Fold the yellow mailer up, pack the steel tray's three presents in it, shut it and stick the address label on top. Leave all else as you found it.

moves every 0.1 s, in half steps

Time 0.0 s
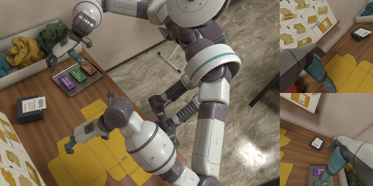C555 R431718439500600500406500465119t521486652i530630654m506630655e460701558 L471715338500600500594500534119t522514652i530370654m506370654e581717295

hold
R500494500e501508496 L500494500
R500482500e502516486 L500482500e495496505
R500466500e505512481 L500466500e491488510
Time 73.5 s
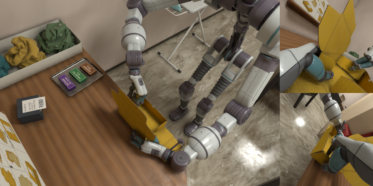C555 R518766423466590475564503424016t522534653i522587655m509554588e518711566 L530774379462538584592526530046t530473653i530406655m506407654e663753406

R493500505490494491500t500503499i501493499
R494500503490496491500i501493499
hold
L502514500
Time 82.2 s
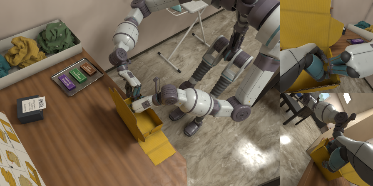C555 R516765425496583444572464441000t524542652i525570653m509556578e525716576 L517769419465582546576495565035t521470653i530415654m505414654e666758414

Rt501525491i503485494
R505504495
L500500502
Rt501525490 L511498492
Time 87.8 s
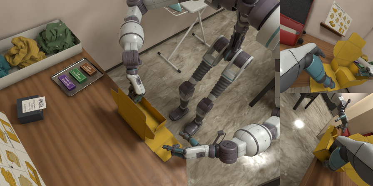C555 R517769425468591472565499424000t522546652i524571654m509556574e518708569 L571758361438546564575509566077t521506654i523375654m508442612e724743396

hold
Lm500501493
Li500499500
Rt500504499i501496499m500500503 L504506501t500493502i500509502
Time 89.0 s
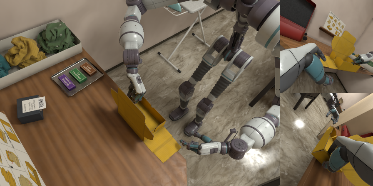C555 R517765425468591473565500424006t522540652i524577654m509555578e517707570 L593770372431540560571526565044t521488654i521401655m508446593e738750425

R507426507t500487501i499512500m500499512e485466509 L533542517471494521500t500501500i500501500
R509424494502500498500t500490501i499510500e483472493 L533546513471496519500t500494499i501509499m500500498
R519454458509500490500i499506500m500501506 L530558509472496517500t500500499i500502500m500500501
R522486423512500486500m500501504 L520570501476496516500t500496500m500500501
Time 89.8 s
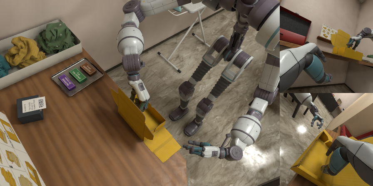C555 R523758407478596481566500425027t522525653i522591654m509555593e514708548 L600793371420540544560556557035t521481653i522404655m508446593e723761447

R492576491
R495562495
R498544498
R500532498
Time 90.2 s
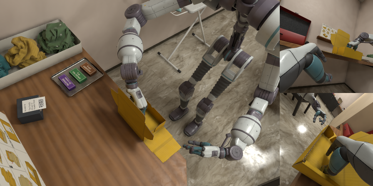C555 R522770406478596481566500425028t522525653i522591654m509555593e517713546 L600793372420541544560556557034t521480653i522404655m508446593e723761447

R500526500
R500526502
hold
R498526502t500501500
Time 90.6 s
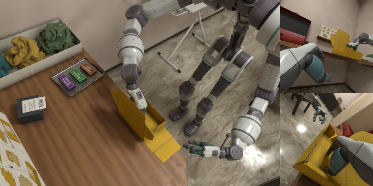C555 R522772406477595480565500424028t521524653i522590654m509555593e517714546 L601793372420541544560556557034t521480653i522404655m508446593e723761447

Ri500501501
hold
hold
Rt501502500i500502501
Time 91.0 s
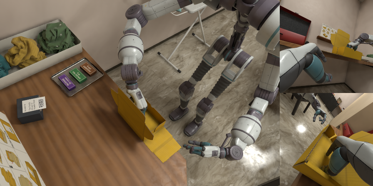C555 R522772406478595480565499424028t521524653i522590655m509555593e517714546 L601793372420541544560556557034t521480653i522404655m508446593e723761447

L499500496
hold
hold
hold
Ri500503500 L475496484500502500500
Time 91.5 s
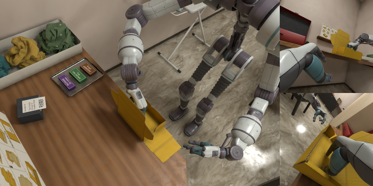C555 R522772406478595480565499424028t521524653i522590655m509555593e517714546 L601793372420541544560556557034t521480653i522404655m508446593e723761447

L453490471
L441482465500502500500e467504451
Rt502502500 L446478470500502498500
L464456480
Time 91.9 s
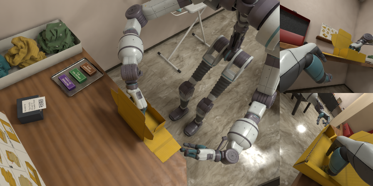C555 R522772406478595480565499424028t521525653i522591654m509555593e517714546 L591789366421541546561556556034t521480653i522404655m508446593e717762438

L481436493
L488426504500500500500
L484428513498502502500
L475432518492504503500
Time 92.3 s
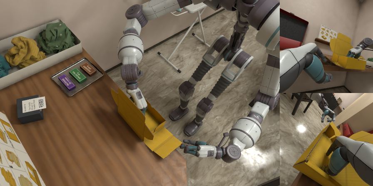C555 R522772406478595480565499424028t521525653i522591654m509555593e517714546 L587774367421541546561557555034t521480653i521405655m508446593e721760436

L465434524487506504500
L456440528481508505500e491498481
L450450529477512506500
L444458528473512507500
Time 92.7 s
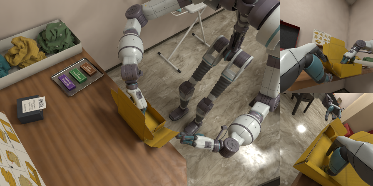C555 R522772406478595480565499424028t521525653i522591654m509555593e517714546 L579761373422545545562565543034t521480653i521405655m508446593e719760432

L439468526471512507500
Ri500503501 L439476524468512505500
Rt503502500 L439482522468514505500
L433494521476514504500i500499500
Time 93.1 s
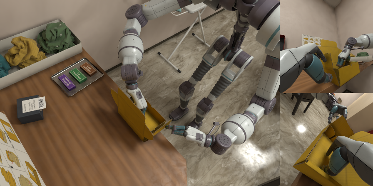C555 R522772406478595480565499424028t521525653i522591655m509555593e517714546 L567755378424551541562576521034t521480653i522405655m508446593e710761427

L430506520482514501500
L442510518482514491500
Rt503502501 L458510513477510482500i499499500
L473508509474506476500
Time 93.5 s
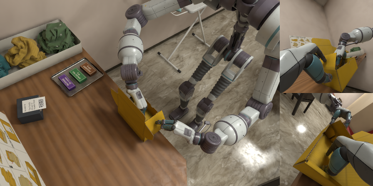C555 R522772406478595480565499424028t521525653i522591655m509555593e517714546 L556757382431561539567574503034t521480653i521405654m508446593e702760418

L481506509472506476500
L483504507472504476500
Rt503502500 L483504507472504476500i500499500
L483506507472504476500
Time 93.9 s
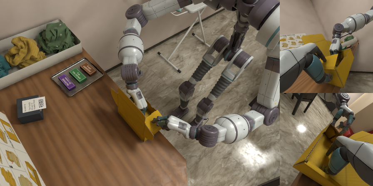C555 R522772406477595480565500424027t521525654i522591655m509555593e517714546 L553758384442577528577563488035t521480653i521404655m508446593e703754406

L483504507474504478500
L488504504484504487500
L494504499495502495500i500501500
Rt503501499
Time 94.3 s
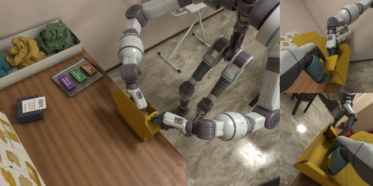C555 R522772406478595480565500424027t521525654i522591655m509555593e517714546 L551759385453586517583550477035t521480653i521403654m508446593e701751400

hold
Li500502500
L496506499495502495500t500497500i500503500
L490510504482506487500t500495500i501505500
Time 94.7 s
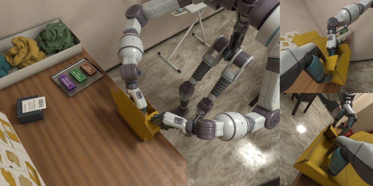C555 R522772406478595479566499425028t521524653i522591655m509555593e517714546 L551759385453586517583550477035t521480653i521403655m508446593e701751399

L485514509470510481500t500495500
L484516511466512481500t500501500i501505500
Rt503502501 L485516509466514481500i500505500
L489518506467518483500i500505500
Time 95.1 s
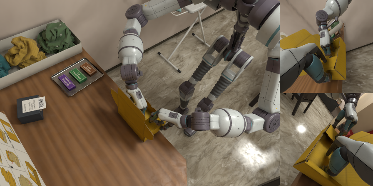C555 R522772406478595479566499425028t521524653i522591655m509555593e517714546 L549762386466594498586531460032t521479653i522408655m508446593e695747392

Ri500504501 L492516501467520485500t501492499m500500499
L494516499469522487500m500500497
L496516499472524488500t501492499i501505499m500500497
L495516497472526490500i501506499m500500497
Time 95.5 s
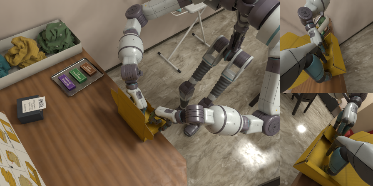C555 R522772406478595480565499424028t521525653i522591655m509555593e517714546 L549764386473594481580511441026t522474653i522411654m508446590e690743385

L497516494472528492500t500496500
L499514494475528494500
Rt504501500 L499512494481524495500t499497500i500504500
Ri500504500 L501508492491514497500t500496500
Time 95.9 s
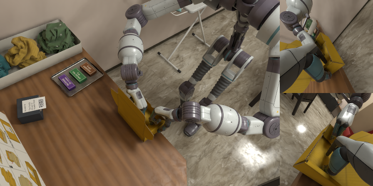C555 R522772406478595480566499424027t521525653i522591655m509555593e517714546 L549766385471591469567496426020t522471653i523414654m509446589e688738380

L502504489i500504500
L506504489t500496499i500505499
L508502488502500500500t500496499i501506499
L506500489507504503500
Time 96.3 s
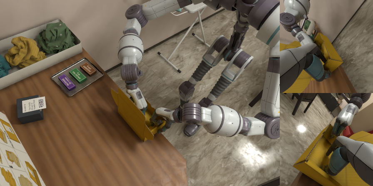C555 R522772406478595480566500424028t521525653i522592654m509555593e517714546 L550766384471590469565496425016t522466652i522414654m509446589e689737379

L503500491507504505500
Ri500503501
hold
L497502496
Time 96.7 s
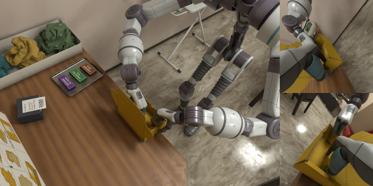C555 R522772406478595480566499424028t521525653i522591655m509555593e517714546 L551766383468591472564499423014t522465652i523415654m509446589e691737378

R498502498500500500500 L498502498
Rt504500500
Ri500501500
Rt500499500i500498500
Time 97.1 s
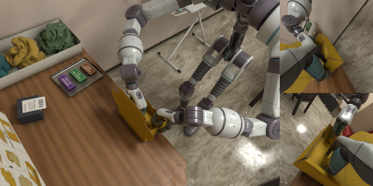C555 R521772405478595480566500425028t524526653i522594655m509555593e517714546 L550766383468591472564499423013t522465652i523417654m509446589e691737378

Rt499499500i500497499
L502502498505502503500
Rt498498500 L505502495510506509500
L507500495514508512500i500504499
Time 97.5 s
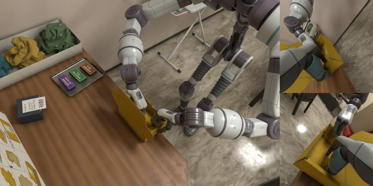C555 R521772405477595480565500424027t523526653i522591654m509555593e517714546 L551766383465590476563504422013t522465652i523417654m509446589e693737378

Rt498498500 L507498495516510512500
L505498495516510512500
R498504500 L503500495514510512500
Rt499498500 L503500493514508512500t500499500
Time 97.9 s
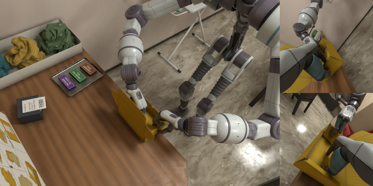C555 R521772405477595480565500424027t522525653i522591654m509555593e517714546 L551765382456589489556518419013t522465652i523417654m509446589e696737379

L503500495514508510500
L503500495512506508500
L502500498508504509500
L502500498505504505500t500499500i501505499m500500499
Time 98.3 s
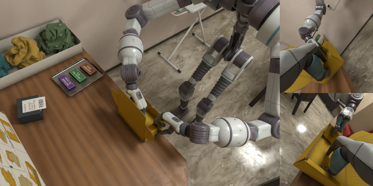C555 R521772405477595480565500424028t521525653i522591654m509555593e517714546 L551764382449586498551528419012t522464652i523417654m509446589e697738381

Lt500498500i501506499
Ri500500501 Lt500497500i501507499m500500499
Lt500497500i501508499m500500499
Lt500495499i501509498m500500498
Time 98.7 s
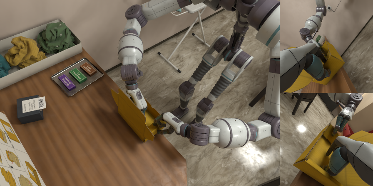C555 R521772405477595480565500424028t521525653i522591655m509555593e517714546 L551764382449586499550529418010t522462652i523418654m509446587e697738381

Ri500501500 Lt500494499i501510498
Lt500493498i501511498
Lt501492498i502511498m500499499
Lt501491498i502512497m500499499
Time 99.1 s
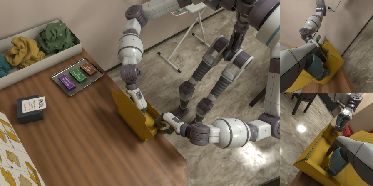C555 R521772405477595480565500424028t521524653i522591655m509555593e517714546 L552764382449586499550529418006t522460652i523422654m509446585e697738381

Lt501489498i502512497m500499497
Rt500499501 Lt501492498i501509497m500500496
Lt501492498i501509498
Ri500502500 Lt501492498m500499497
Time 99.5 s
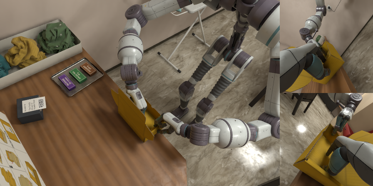C555 R521772405478595480565500424029t521523654i522591655m509555593e517714546 L552764382449586499550529418004t522459652i524424654m509445582e697738381

Rt501501500
L499504504493496495500
L497506507486490486500t501490498i501509498m500500499
Rt501501499 L495506509481486483500t502489497i502510497
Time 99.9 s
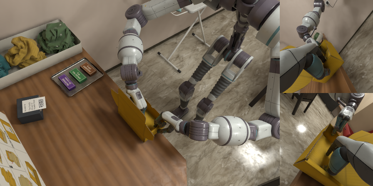C555 R521772405477595480565500424029t521524654i522591655m509555593e517714546 L552764382453588493554522419003t521458652i524426654m509444579e697737379

L495510509479486483500t503486496i502512496
Rt501501499 L495512509479488481500t503483495i502514496
L495514509481488481500t503480494i502515495
L497514507488492488500t504477492i503517494
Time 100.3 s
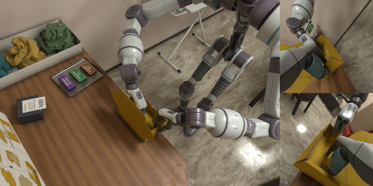C555 R521772405477595480565500424027t522526653i522591655m509555593e517714546 L551765383465590476563503423003t521459653i524427654m509444579e693736377

L499514504495496495500t504475491i503519493
Lt505474490
Rt500499501
Rt500498501
hold
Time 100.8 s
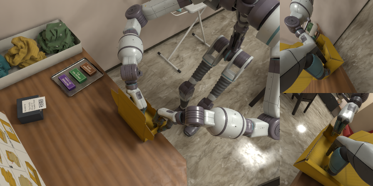C555 R521772406478595480565500424027t521525653i522591655m509555593e517714546 L551765383467590473565501424003t521460653i524428653m509444579e692736377

L504512499505504503500
L507510495512508508500
L507508493514510510500
L507508493514510510500
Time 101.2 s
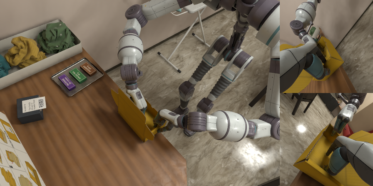C555 R521772406478595480565499424027t521525653i522592655m509555593e517714546 L551765382460590482560511421002t521458652i524427654m509444579e695736377

L507506493514508510500
L507504495514508512500
Rt500498500 L505502495512508510500
Ri499500500 L505500493512508508500t506478492i504522491
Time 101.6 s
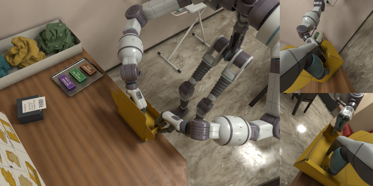C555 R521772405478595480566499424028t521525653i522592655m509555593e517714546 L552765382452588493554523419001t522456651i524425654m509444579e698736379

L503500495510508509500
Rt501498500 L503498495507506507500
L502498498505502505500
L502498498t504482494i503521492
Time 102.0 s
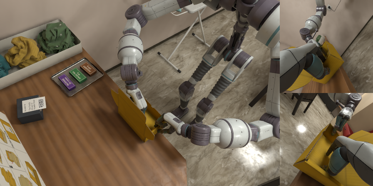C555 R521772405478595480566499424029t522524653i522592655m509555593e517714546 L552764382448586499551529419001t522456651i524425655m509444579e699737380

Rt500499500 L502500498502500500500i503520492m500500499
Lt504487496i502516494
R500502500t500501500i500498500 Lt505484495i504520493
R500488502t500505500i501495500 L504502499507502505500t505481493i504523491
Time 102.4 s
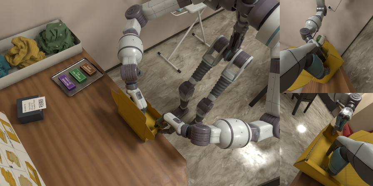C555 R521772405478595480566500424028t522524653i522591655m509555593e517714546 L552764381448586499550530419001t523456652i524424655m509444578e699737380

R500474500500502498500 L506504499512506510500t505480493i504524491
R504474497499512492500t499505500i500496500 L506506499510504509500t504485495i502519493
R510488496495522485500t500508498i501491498m500500499 L502504502
R510498496495528481500t501517496i502482496m500499496 L500502502502500502500i503518494
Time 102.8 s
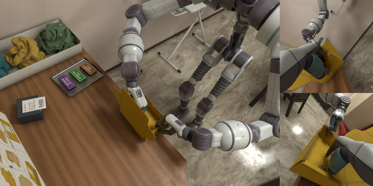C555 R523768405483597481556494418014t522533652i523582654m509555592e517714547 L553765381444583505547536420001t522456652i524424654m509444578e700739382

R509500494495530481500t502518496i503482496 Li503519493
R509500494493532481500t500494502i499508502m499500502 Lt505487496i503516494
R511500494493532481500t499487503m500500503 Lt505485495i503519493
R512502496493530481500 Lt505482494i503522492
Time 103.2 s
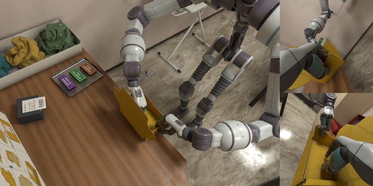C555 R525768404491598480537484408013t522535653i523582654m509554592e521719551 L553765381444583505547537420001t522456651i524424654m509444578e700739382

R510500496493530481500m500500501 Lt505480493i504524491
R510502496495530481500
R511500494495530481500
R511500494495530481500 Lt506482494i504522492
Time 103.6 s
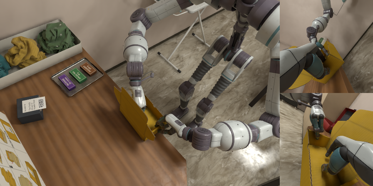C555 R528768403502597476510476403019t522531653i523586655m509554593e526725553 L553765382444583505547537420001t522455651i524424654m509444578e700739382

R510500496495532481500 Lt506481493
R510502496496532478500 Lt506480493i504524491
R511504494496530478500 Lt505482494i503522492
R511502492498528478500 Li503523491
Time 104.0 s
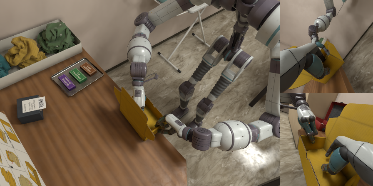C555 R530768401513595472483474405019t522530653i523586655m509554593e533732555 L553765382444583505547537420001t522455651i524424654m509444578e700739382

R509502492502528477500 Lt506480493i504524491
R509502490502528477500
R511504490502528477500
R511504492502528477500
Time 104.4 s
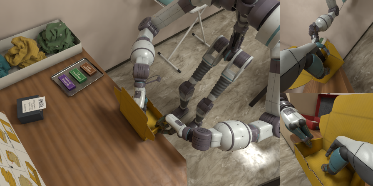C555 R533768399524593470460481410019t522530653i523586655m509554593e540739553 L553765382444583505547537420001t522455651i524424655m509444578e700739382

R509502492502528477500e531526489
R511504492502528477500
R511502492502528477500
R513504492502528477500 Lt506486495i503519493
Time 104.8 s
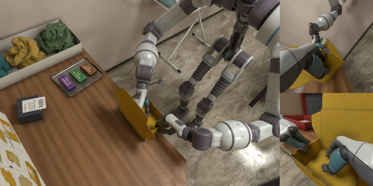C555 R535768398533588466440492421019t522530653i523586655m509554593e547745550 L553765382444583505547537420001t522455651i524424655m509444578e700739382

R509504492502528477500
R511504492502528477500 Lt506483494i503522492
R513504492502526477500 Lt506480493i504524491
R521504480502518486500
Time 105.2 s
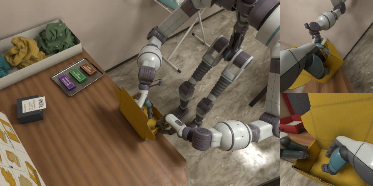C555 R537768396540583460426503433019t522530653i523586655m509554593e556751546 L553765382444583505547537420001t522456651i524425654m509444578e700739382

R531506466
R532506462
R527504467
R522502474
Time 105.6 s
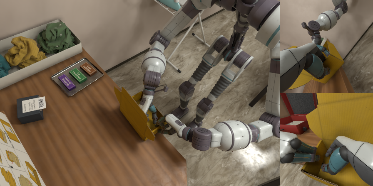C555 R544769388540582460424505435019t522530653i523586655m509554593e560753539 L553765382444583505547537420001t523455651i524425655m509444578e700739382

R519500479
R517500481
R517500481
R519502479
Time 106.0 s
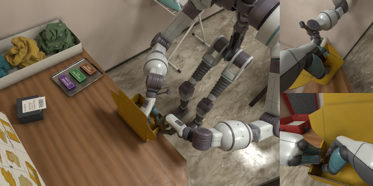C555 R547769385540582460424505435019t520530653i522586655m509554593e562754535 L553764381444583505547536420000t524456652i525426654m509444578e700739382

R521502478e503500481
R515502483
hold
R504502497 Lt505480493i503517493
Rt503500501
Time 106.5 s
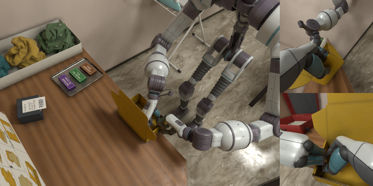C555 R549769383540582460424505435019t520530653i522586655m509554593e563754533 L553764381444583505547536420000t524455652i526430653m509444578e700739382

hold
hold
R477508530500498500500t504497500i500503500 L497508507490494491500t504483494i501515493
R450512563500494500500t504493500i499506500 L497512509481486481500t503487496i500512495
R440510569499486508500t501494500 L498514511476484478500t504491497i501510496
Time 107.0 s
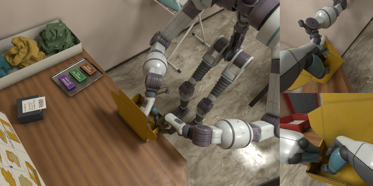C555 R544771389540583461425505434024t523527654i522589655m509554593e560753539 L554765381449586496553528420000t523454651i524429653m509444578e700737380

R454506550496478515500t499497500 L498518511476482476500t505493498i501508497
R470502527497474521500t498500500 L499522508476482476500t505495499i501507498
R482498513498472523500 L499522504478482479500t504496499i501506498
R487496506498472525500 L500520502486488486500t502494499
